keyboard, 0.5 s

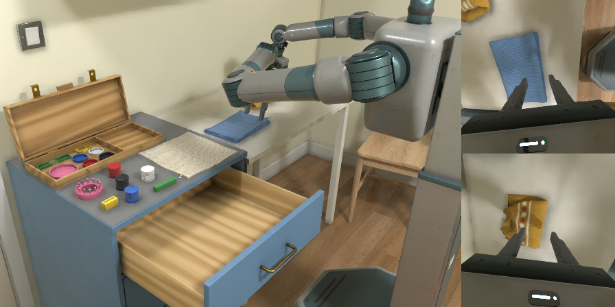R 174 698 2004, -16 98 13, 75 21 -63, 68. L 102 701 1697, -14 98 11, 80 17 -58, 58. Base. Camera 1548, 0 46 89, 100 -1 0

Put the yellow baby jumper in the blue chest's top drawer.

R> a4 f28 w4
